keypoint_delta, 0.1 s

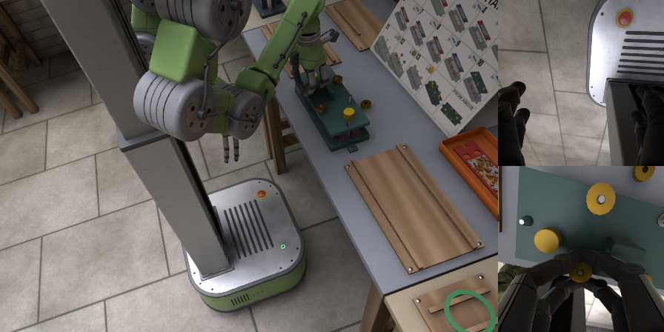R 57 718 806, 0 100 -1, 54 -1 -84, 0, tips 19 -5 144, 18 6 144, -18 5 146, -18 -5 145. L -251 1076 952, -27 96 5, 28 12 -95, 126, tips 18 74 147, 18 -74 147, -18 -74 147, -18 74 147. Base. Camera 1601, -12 78 61, 99 15 0

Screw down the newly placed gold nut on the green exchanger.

R500499500511501504491501498t500530478i500459463m500455458r500543461 L500500500500500500500500500 B500500500
